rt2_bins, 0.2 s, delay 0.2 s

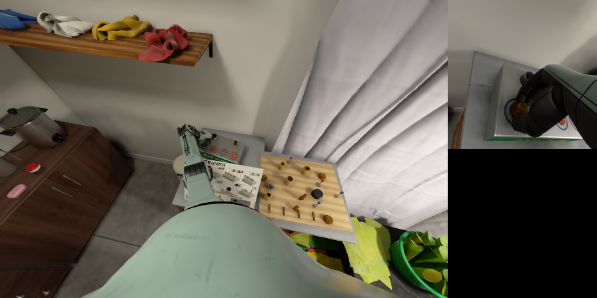R 789 106 877, 1 0 -100, 67 -75 0, 32, tips 17 28 149, 30 80 149, 8 79 149, -14 52 68. Base. Camera 103 30 1727, 60 -6 -80, -7 -100 2

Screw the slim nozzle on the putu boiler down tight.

0 128 128 128 128 128 135 179 128 127 128 128 129 128 128 128 128 128 128 128 128 128 128
